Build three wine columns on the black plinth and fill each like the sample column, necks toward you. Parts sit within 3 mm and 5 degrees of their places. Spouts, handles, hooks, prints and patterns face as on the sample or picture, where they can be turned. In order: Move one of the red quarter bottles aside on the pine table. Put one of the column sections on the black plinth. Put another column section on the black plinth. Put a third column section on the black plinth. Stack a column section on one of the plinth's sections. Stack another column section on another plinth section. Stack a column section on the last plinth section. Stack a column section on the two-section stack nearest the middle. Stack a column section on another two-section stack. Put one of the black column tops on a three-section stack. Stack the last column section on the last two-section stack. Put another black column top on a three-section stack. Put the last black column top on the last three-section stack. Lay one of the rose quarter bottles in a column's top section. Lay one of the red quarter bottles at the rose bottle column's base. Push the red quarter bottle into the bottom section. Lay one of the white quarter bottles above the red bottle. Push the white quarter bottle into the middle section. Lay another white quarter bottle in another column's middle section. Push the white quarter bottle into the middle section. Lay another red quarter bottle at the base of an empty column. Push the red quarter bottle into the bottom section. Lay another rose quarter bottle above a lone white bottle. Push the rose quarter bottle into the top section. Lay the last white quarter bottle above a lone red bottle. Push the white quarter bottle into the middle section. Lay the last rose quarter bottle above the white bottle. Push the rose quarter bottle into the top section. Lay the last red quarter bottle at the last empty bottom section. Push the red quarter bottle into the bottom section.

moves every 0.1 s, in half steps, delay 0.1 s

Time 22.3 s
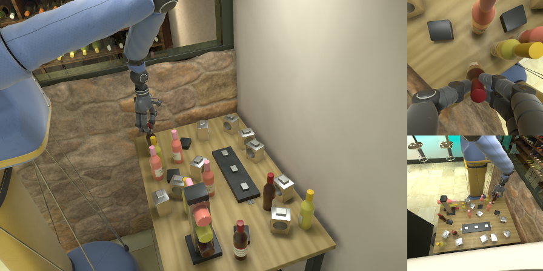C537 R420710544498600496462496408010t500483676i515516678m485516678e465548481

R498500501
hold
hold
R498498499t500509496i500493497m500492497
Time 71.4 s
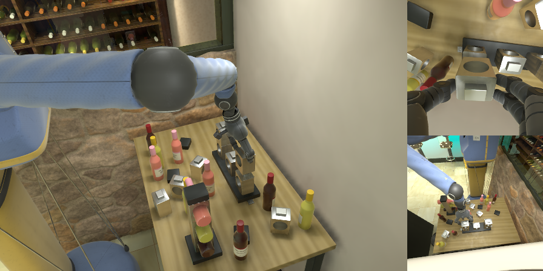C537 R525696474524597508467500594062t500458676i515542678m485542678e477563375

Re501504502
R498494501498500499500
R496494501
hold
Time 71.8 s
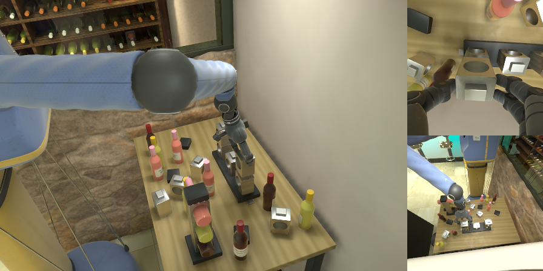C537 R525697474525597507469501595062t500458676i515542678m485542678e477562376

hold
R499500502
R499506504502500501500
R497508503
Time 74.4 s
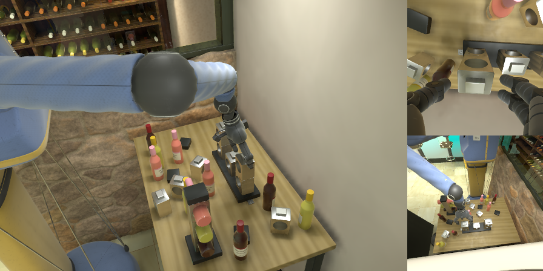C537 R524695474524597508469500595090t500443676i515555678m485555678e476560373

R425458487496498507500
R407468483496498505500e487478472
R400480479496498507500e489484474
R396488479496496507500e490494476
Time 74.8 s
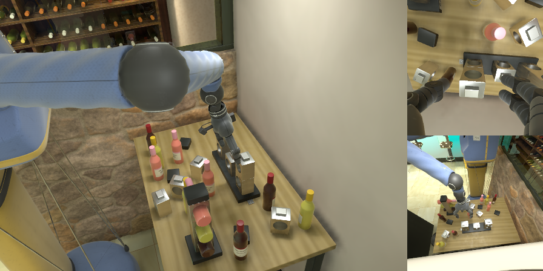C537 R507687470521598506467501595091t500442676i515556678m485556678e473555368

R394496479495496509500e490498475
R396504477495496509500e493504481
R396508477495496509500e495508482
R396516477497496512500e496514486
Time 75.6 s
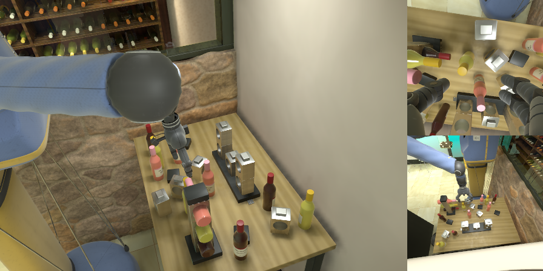C537 R463694459508600503461501592091t500442676i515556678m485556678e472561362

R413556486497494510500e507542510
R422564491498494508500
R434572492498496508500
R452570493498496506500
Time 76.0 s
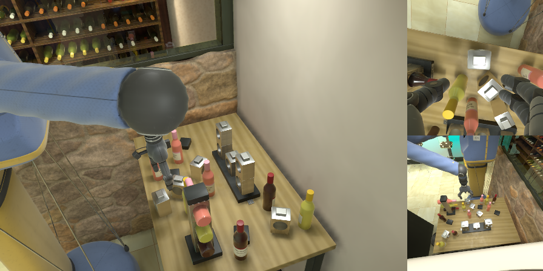C537 R445707456502600501457500590091t500442676i515556678m485556678e474572366

R476558497
R490534499
R496512499
R498500501
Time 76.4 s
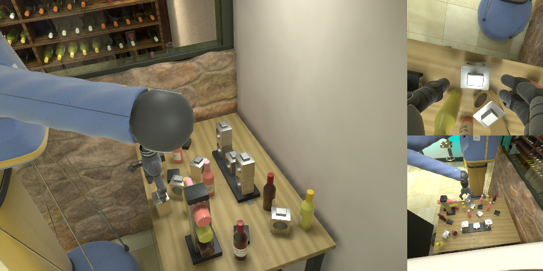C537 R441718455500600501456500590091t500442676i515556678m485556678e474579367

hold
hold
R498496501
hold
R498496501
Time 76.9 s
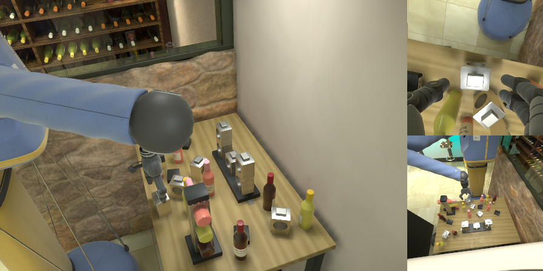C537 R441718455500600501456499590091t500442676i515556678m485556678e474579367

hold
R498496501
Re500494494
hold
R498500501t500506500i500494500m500494500
R498512501
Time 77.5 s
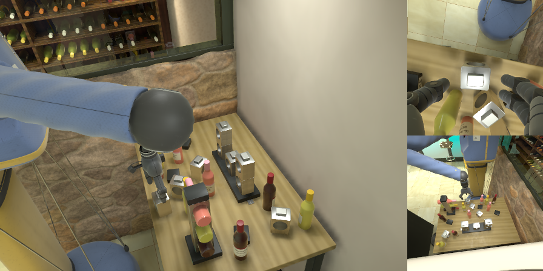C537 R441718455500600501456499590091t500442676i515556678m485556678e475578367

R498526501498502499500t500506500e494540490
R498536501t500505500i500495500m500495500e491558481
R498540501t500505500i500495500m500495500e491552481
R498536501t500505500i500495500m500495500e495534488
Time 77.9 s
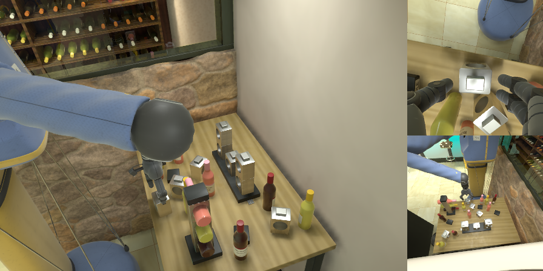C537 R441725455500600500457500590076t500450676i515549678m485549678e474588367

R497526503t500505500i500495500m500495500
R497516503t500505500i500495500m500495500
R498508501t500505500i500495500m500495500
R498502501t500500501i500500501m500500501
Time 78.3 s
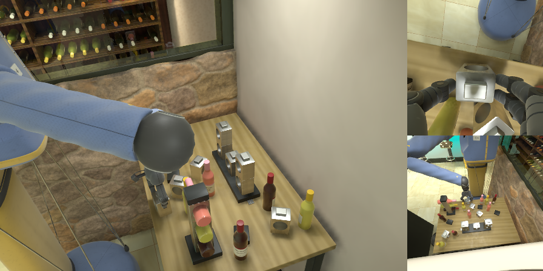C537 R441730456500600500457500590066t500455676i515544678m485544678e474591367

Rt500507499i500495500m500495500
Rt500516497i500488498m500488498
Rt500522495i500483497m500484497
Rm500484497
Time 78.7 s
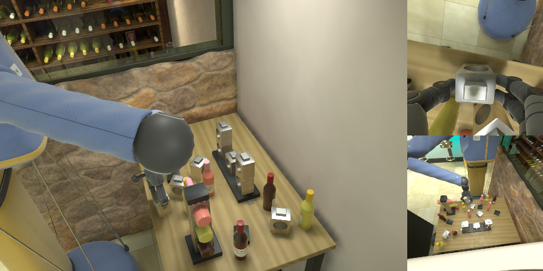C537 R441731456500600500457500590062t500458676i515542678m485542678e473591367

R498498501t500522495i500482497m500483497
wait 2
R498482501
R498458501
R499432502e500454479
R499410502500500500500e497440481
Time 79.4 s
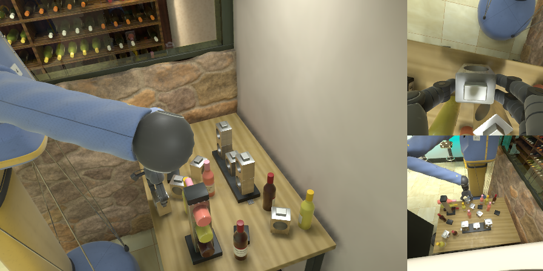C537 R441725456501600500457500590062t500458676i515542678m485542678e473586366

R504406507502502501500e494436478
R515414513502504499500e495440480
R530426527502504499500
R543438545502504501500
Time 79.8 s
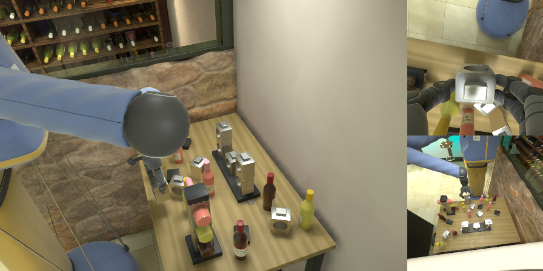C537 R444706457502600503458498591062t500458676i515542678m485542678e473573363

R554446559502506501500
R560452567502506499500
R564458570501504498500e514470546
R566462568500504500500e514474547
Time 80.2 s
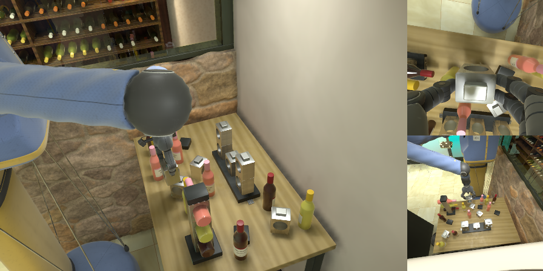C537 R456695470501600504462497592062t500458676i515542678m485542678e476566372

R571466567500504500500e512478545
R572474563501504498500e512486547
R578480561501504498500e511490549
R582488556e511496544
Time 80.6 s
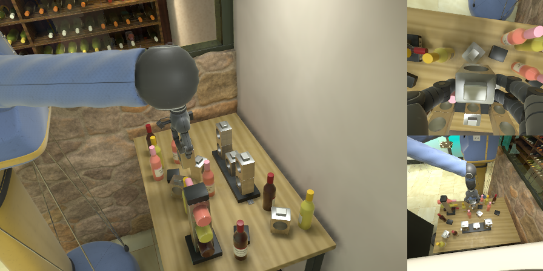C537 R472689485501600504465497593062t500458676i515542678m485542678e479562384

R586496549500504500500e510504546
R590502544498504499500e510506546
R591508538e509510544
R591514531499502498500e509516544
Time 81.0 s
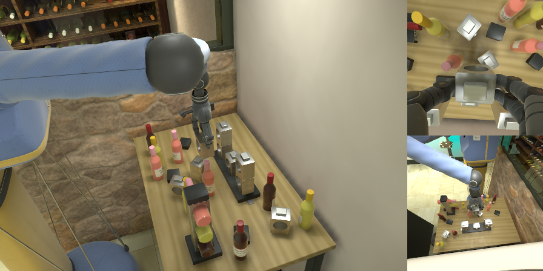C537 R490689494500600503467498594062t500458676i515542678m485542678e481562392

R588518527499504498500e508516546
R585522524e507518550
R566522516499502498500
R545520508
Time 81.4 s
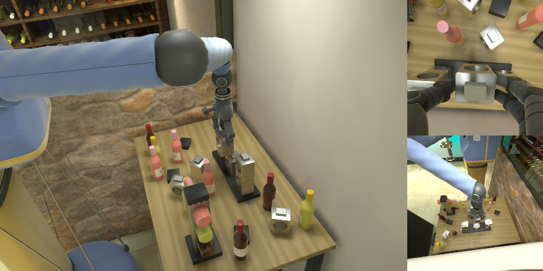C537 R512694501500600501469499595062t500458676i515542678m485542678e483565405

R522514504
R506504500
hold
R496496501
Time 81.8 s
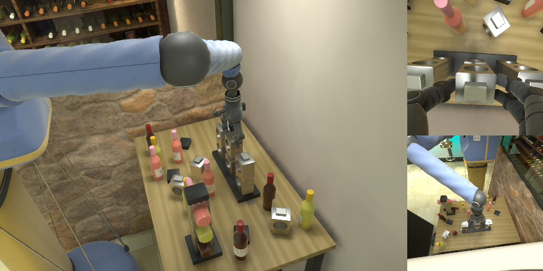C537 R517697501501600501469499595062t500458676i515542678m485542678e483567406

R496496501500500500500
hold
R498498501
R497502503
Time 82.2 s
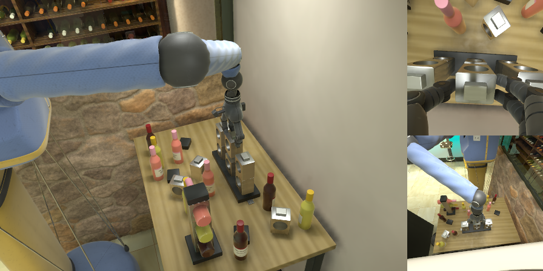C537 R517697501501600501469499595062t500458676i515542678m485542678e483567406

R495506503
R496506501498500501500
R498506501
R498506501
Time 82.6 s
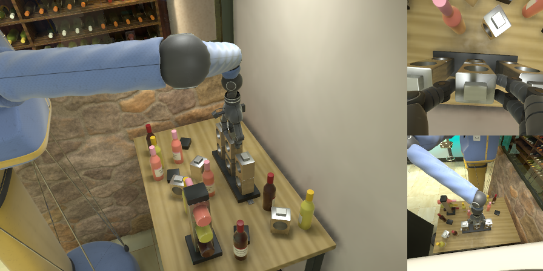C537 R517699501500600500469500595062t500458676i515542678m485542678e483568408

R496506501
R496504501
R498504501
R498504501
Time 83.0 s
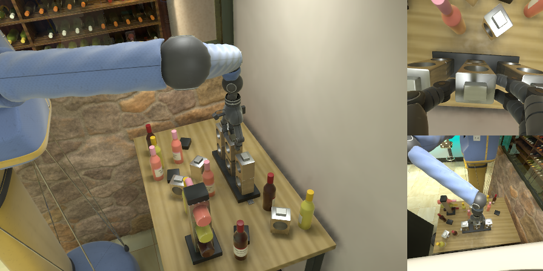C537 R517701501500600500469500595062t500458676i515542678m485542678e483570408

R497506503
R495506503
R496504501
hold
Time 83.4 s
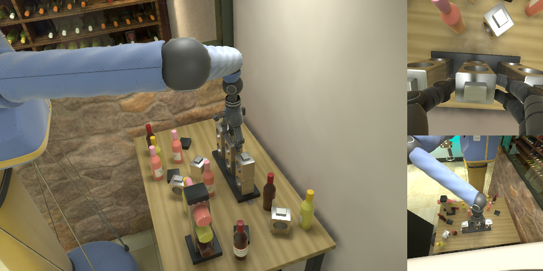C537 R517703502500600500469500595062t500458676i515542678m485542678e483571408

R498500501
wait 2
R498502501t500515497i500488498m500488498
Rt500504500i500496500m500496500
Rt500499500i500501500m500501500
Rt500498500i500502500m500502500
Rt500497500i500503500m500503500
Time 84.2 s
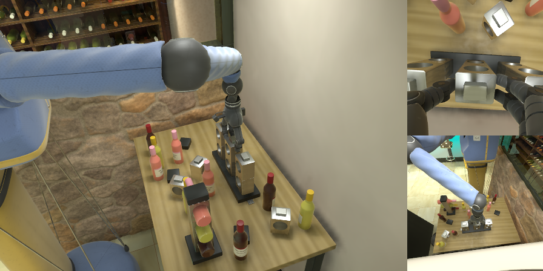C537 R517703502500600500469500595065t500456676i515543678m485544678e483571409

Rt500496500i500504500m500504500
Rt500494500i500505500m500505500
Rt500496500
R496496501
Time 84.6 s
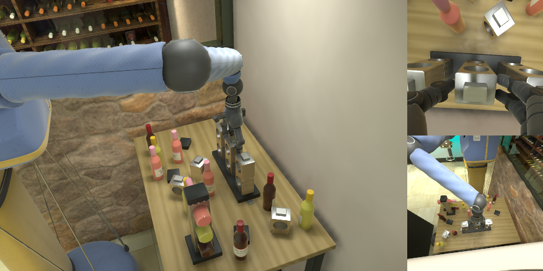C537 R517704502500600500469500595075t500451676i515548678m485548678e483571408

hold
hold
hold
R496478501t500492500i500507500m500507500
